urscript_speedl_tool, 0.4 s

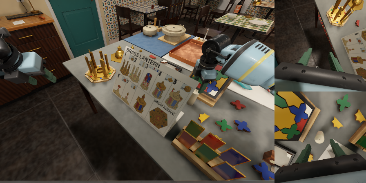R 310 405 417, 8 100 1, -1 1 -100, 64. L -334 270 306, -8 91 42, 98 -1 19, 55. Base. Head 0 47. Camera 556, 0 73 68, 100 0 0

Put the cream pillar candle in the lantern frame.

speedl(in_tool([0.002, -0.005, 0.066, -0.01, 0.00, 0.00]), a=5) # right
rq_move(106) # right
speedl(in_tool([0.000, 0.000, 0.000, 0.00, 0.00, 0.00]), a=5) # left
rq_move(127) # left
set_base([0.000, 0.000, 0.000])
set_head([0.00, 0.00])
